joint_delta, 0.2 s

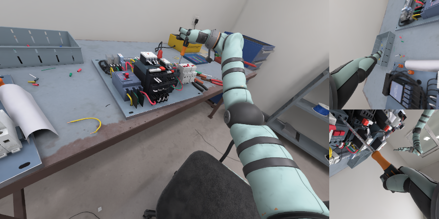R joints 101 55 9 38 128 -91 -120, 826 -354 242, 96 28 0, -28 96 4, 0, tips 31 66 76, 18 35 55, 5 37 57. L joints 137 64 -64 80 123 -128 74, 675 209 234, -5 27 -96, -98 15 9, 24, tips 47 -87 63, 22 -121 81, 4 -127 89. Torso joints 12. Base. Head -28 15. Camera 346 -44 316, 61 -45 -65, -41 -88 24

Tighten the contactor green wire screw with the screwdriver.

R390513493689380685564500t497503497i502502493m500503497 L500497500496499500498501t501500500i500500500m500497496 B500500500 E500501
